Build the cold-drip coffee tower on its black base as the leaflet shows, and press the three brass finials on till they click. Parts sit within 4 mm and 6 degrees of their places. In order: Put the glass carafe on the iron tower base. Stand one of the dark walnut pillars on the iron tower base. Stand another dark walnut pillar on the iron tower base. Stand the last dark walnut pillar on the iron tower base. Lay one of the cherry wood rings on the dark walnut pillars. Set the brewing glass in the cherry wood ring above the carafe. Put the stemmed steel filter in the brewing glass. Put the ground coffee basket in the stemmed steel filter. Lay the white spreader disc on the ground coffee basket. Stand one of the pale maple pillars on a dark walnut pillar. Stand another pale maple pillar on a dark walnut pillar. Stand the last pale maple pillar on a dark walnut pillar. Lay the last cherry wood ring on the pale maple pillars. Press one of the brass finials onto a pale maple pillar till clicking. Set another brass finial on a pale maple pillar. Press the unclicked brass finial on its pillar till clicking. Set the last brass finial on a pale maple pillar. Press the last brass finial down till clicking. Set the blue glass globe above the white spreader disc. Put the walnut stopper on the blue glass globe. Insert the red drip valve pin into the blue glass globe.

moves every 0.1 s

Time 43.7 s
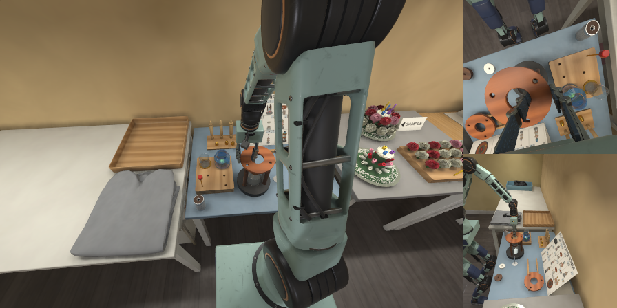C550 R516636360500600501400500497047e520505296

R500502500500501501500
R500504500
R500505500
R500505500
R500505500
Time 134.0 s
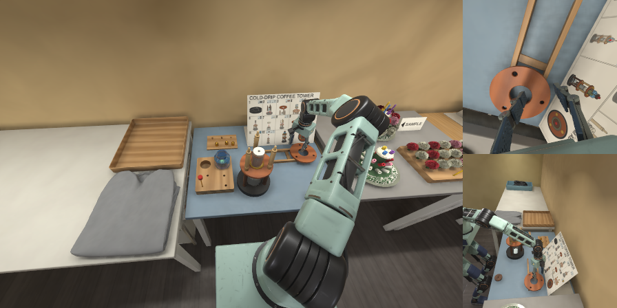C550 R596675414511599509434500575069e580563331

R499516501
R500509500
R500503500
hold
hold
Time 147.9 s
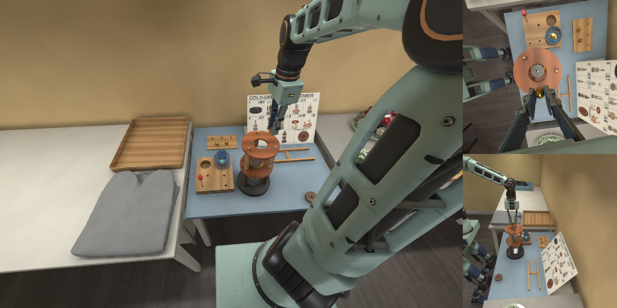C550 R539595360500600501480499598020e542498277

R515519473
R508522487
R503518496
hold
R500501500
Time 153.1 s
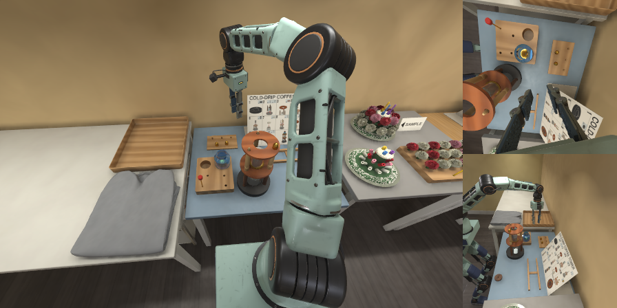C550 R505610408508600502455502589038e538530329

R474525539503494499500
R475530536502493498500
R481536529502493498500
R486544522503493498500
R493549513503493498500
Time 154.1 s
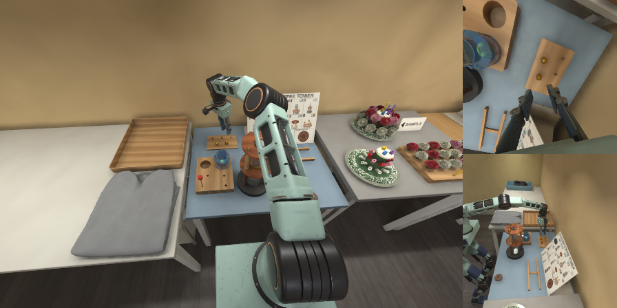C550 R493653426513599509436501577038e523562345

R500539500
R499527500501499500500
R500514500
hold
hold
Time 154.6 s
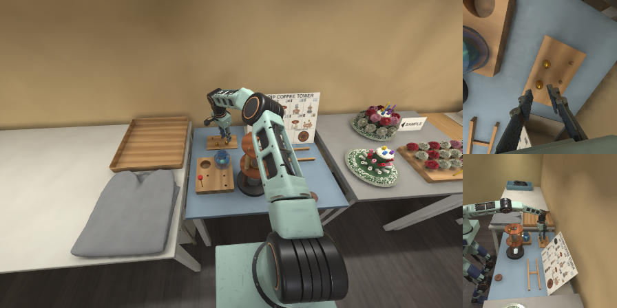C550 R493669426513599511434501575038e522568346

hold
R500500500
R500502500500500500506
R500508501501500500500
R500514501
R500518500
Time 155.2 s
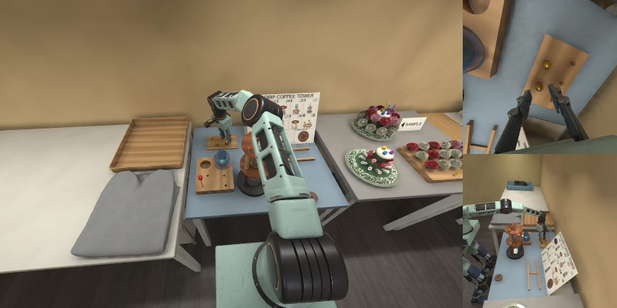C550 R493673427513598512434500575044e522570347

R501519500
R501516501
R500511500
hold
hold
hold
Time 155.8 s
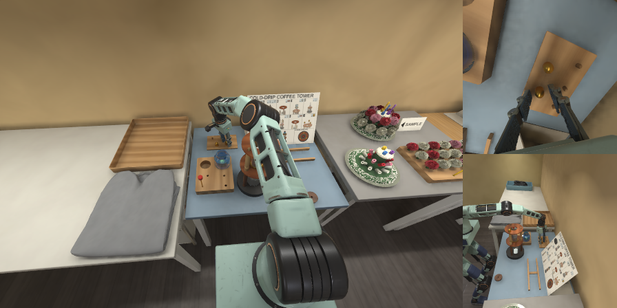C550 R493679427513598512434500575044e521574347

R500500500500500500467
hold
hold
hold
hold
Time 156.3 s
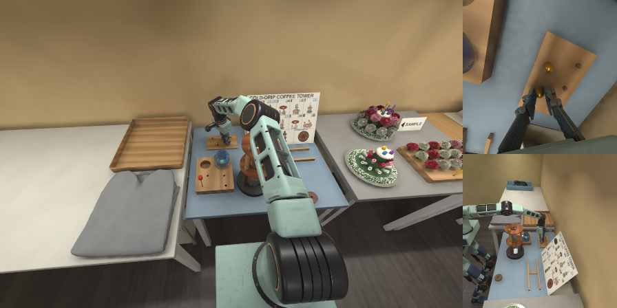C550 R493679427513598512434500575021e521574347

hold
hold
hold
R500497500
R500488500
R500476500
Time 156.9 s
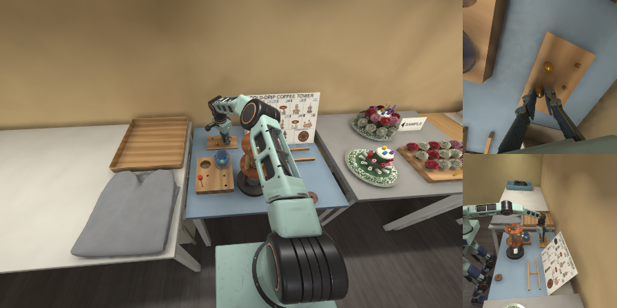C550 R493677427513598512434500575021e521573347

R500463500500501500500
R500453500e506474495
R501448500500502500500
R501446499500503500500
R501445495
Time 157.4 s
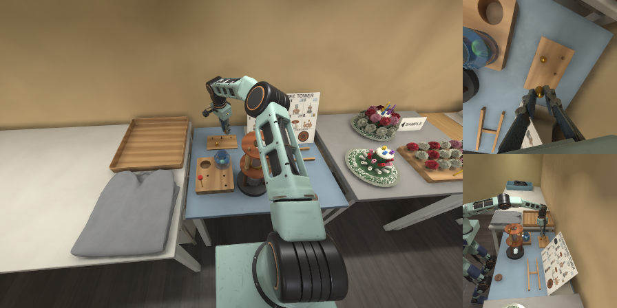C550 R493652427513598512436499577021e524558344

R503448487499502500500
R508453478499503500500e517461483
R511457469499503500500
R512461463500503500500
R512466459
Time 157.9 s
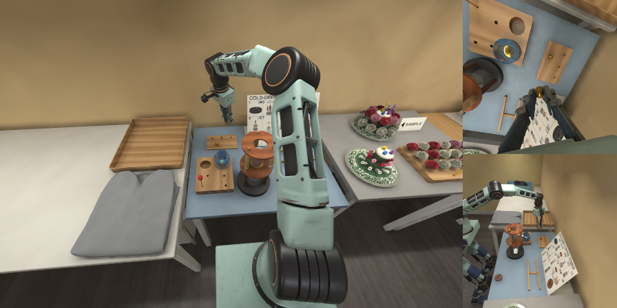C550 R497627414514598512439499579021e532535333

R514470457499502500500
R515471455498503500500
R514472454498503500500e515465462
R514472454499503500500e513467459
R515474455499503500500
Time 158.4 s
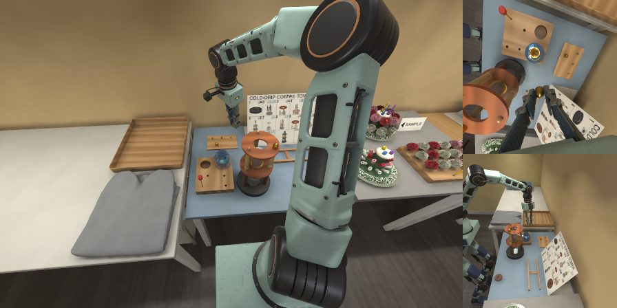C550 R505611389514598512443498582021e540513312

R515474455499503500500
R514473454499503500500
R514473453
R515476452498502500500
R514484455498502500500
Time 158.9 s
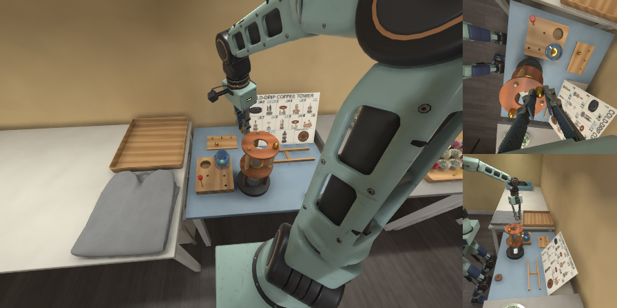C550 R513597364514598511447498585021e537499281

R512498462499502500500
R509510472
R505518485
R501518496
R500511500
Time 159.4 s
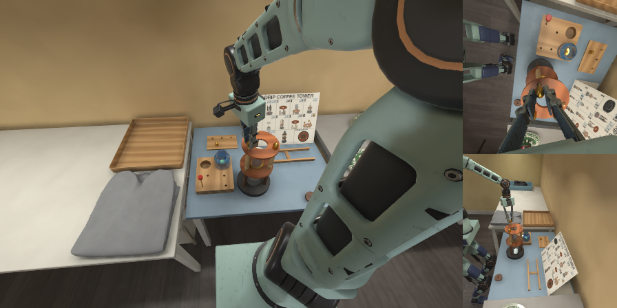C550 R517602352515598510448499586021e531496269

hold
hold
R500500500
hold
R500502500
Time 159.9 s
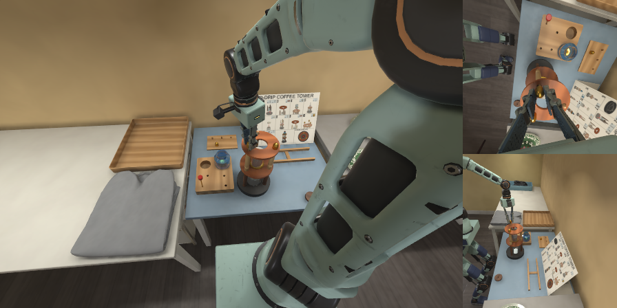C550 R517603352514598510448499586021e531496269

R500504501499500499500
R500505501
R500505501
R500505499
R500505499
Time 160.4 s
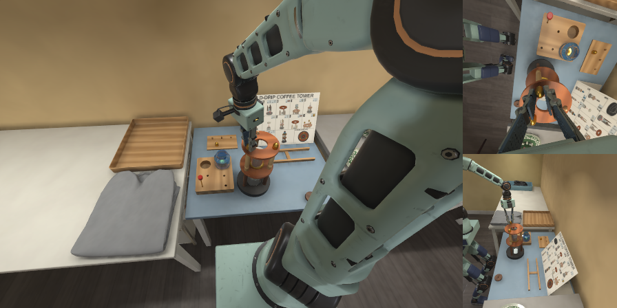C550 R517606352515598509448500585021e532497272

R500505500
R500505501
R500505500
R500505500
R500505500
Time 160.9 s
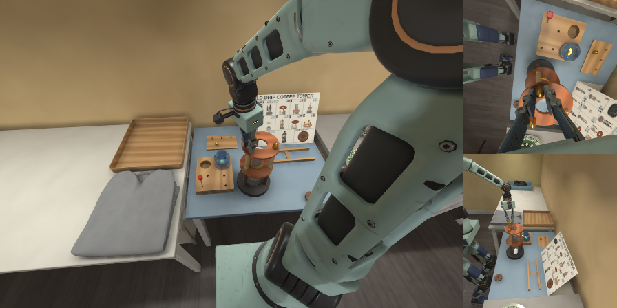C550 R516608352515598509448500586021e533497274

R500508500
R501510500
R501512499
hold
R500500501500500500500
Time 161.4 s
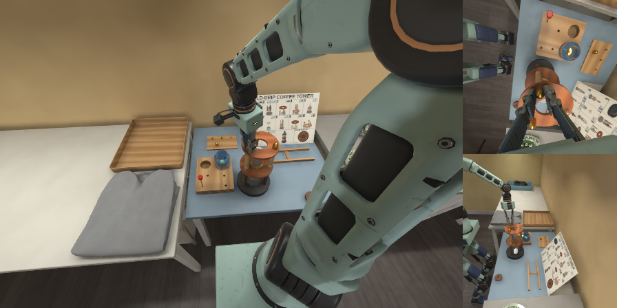C550 R516608352515598510448500585021e533497275

R500500500
R500501500
hold
hold
hold
R500501500500500500510
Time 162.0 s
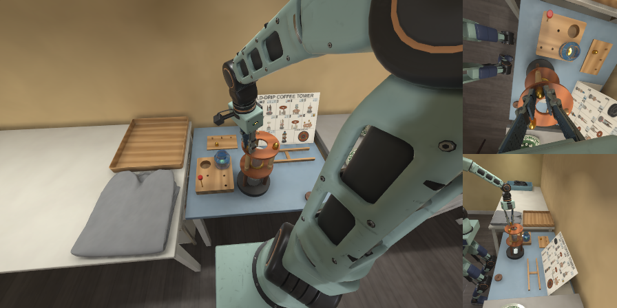C550 R517608352516598510448500585021e533497274

R500501499
hold
R500501500499500500500
R500501500
R500496500498500503500
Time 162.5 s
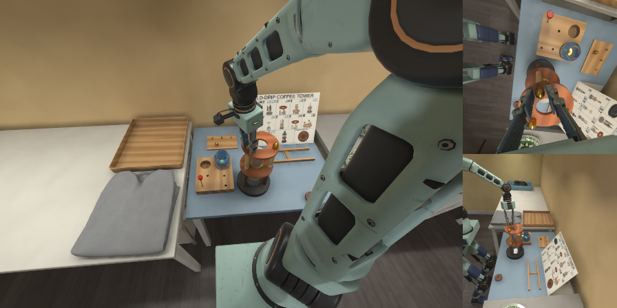C550 R517608352515598509448500585031e533497274

R501489499495500508500
R501484500494500510500
R501483501494500510500
R500488500496500507500
hold
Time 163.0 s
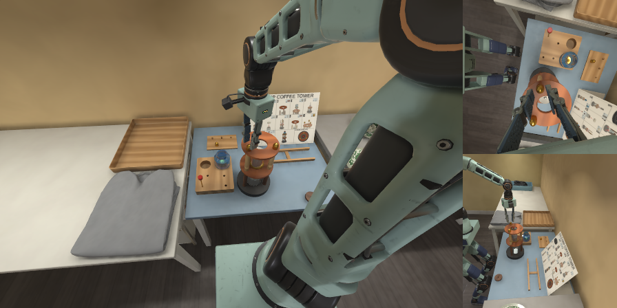C550 R517601352500600500448500585031e534497273

hold
hold
R500500500500500500469
R500500500
hold
